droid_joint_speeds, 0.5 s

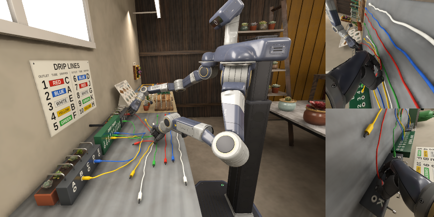R joints 47 66 -76 40 106 -55 -132, 677 -360 34, 67 -13 -74, 0 98 -17, 0, tips 19 35 106, 20 53 109, 7 45 62, -10 42 56, -22 42 51. L joints 62 47 -109 106 44 -39 -50, 450 58 7, 58 0 -81, 0 100 0, 0, tips 17 -38 106, 19 -51 108, 6 -45 63, -10 -43 56, -22 -42 51. Torso joints 561. Base. Camera 366 846 458, 3 -95 -30, -100 -2 -4

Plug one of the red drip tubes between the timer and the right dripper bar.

[0.00, 0.00, 0.00, 0.00, 0.00, 0.00, 0.00, 0.99, 0.000, 0.000, 0.000, 0.000, 0.000, 0.000, 0.000, 0.000, 0.000, 0.000, 0.000, 0.000, 0.000, 0.000, 0.000, -0.04, 0.01, 0.03, -0.04, 0.02, 0.02, -0.02, 1.00, 0.000, 0.000, 0.000, -0.001, -0.002, 0.001, 0.000, 0.000, 0.000, 0.000, 0.000, 0.002, 0.000, 0.000, 0.000, 0.000, 0.000, 0.000, 0.000]
